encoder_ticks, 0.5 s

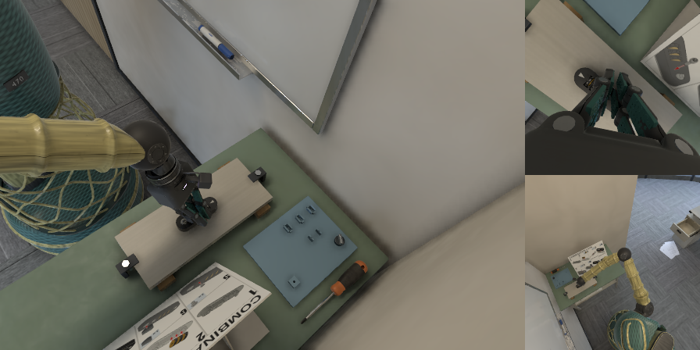R joints 133 22 42 111 97 46 73, 757 -46 866, 37 3 -93, 8 -100 0, 8. Torso joints 479. Base. Camera 971 -269 1595, -17 46 -87, 87 49 10
3557,2297,2531,3313,3157,2568,2884,8,479,0,0,2048

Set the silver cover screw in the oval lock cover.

3557,2297,2531,3313,3157,2568,2886,23,479,0,0,2048
